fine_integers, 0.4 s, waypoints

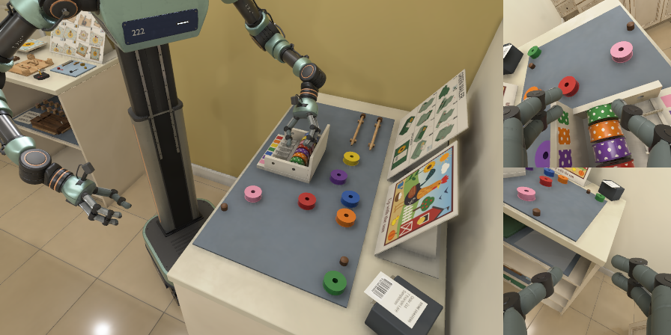R 405 -309 125, 67 58 -47, 74 -55 37, 56, tips 0 -37 145, 12 36 146, -12 37 147. L 459 267 139, 48 -62 -62, -87 -26 -41, 56, tips 0 37 146, 12 -36 147, -12 -36 147. Base. Camera 1082 -358 782, -62 43 -66, 57 82 0
40494,-30856,12550,-21663,-14045,-15289,5625,0,-3720,14547,1152,3566,14644,-1151,3665,14719,45930,26663,13875,20098,-18027,12775,5610,0,3705,14553,1152,-3625,14695,-1151,-3605,14676,0,0,0

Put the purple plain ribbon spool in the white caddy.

40553,-30858,12525,-21664,-14040,-15276,5623,0,-3748,14549,1151,3539,14652,-1151,3627,14715,49815,29468,16231,20069,-21256,6749,6295,0,4030,14554,1151,-4018,14694,-1152,-3916,14676,-4,-4,-1
